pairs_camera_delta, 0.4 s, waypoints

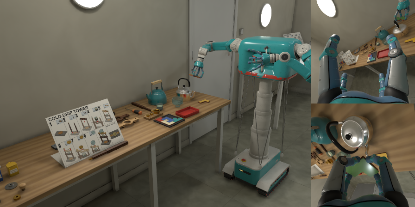R 354 -249 2401, -27 94 19, 84 33 -44, 53, tips 0 -18 123, 17 0 123, 0 48 123, -49 0 123. L 646 -295 1862, -92 4 38, 35 -34 87, 126, tips 0 73 123, 73 0 123, 0 -73 123, -73 0 123. Base. Camera 864, -4 -93 -36

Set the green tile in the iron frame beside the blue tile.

R: position x=-2 y=+33 z=-88 rotation rx=-4.5 ry=+0.7 rz=+5.6 grip=-15 thumb thumb_x=+0 thumb_y=+15 thumb_z=-7 index index_x=-21 index_y=+0 index_z=-12 middle middle_x=-2 middle_y=-26 middle_z=-5 ring ring_x=+27 ring_y=+0 ring_z=-5 | L: position x=+0 y=+0 z=+0 rotation rx=+0.0 ry=+0.0 rz=+0.1 | base forward=+0 left=+0 turn_left=+0.0
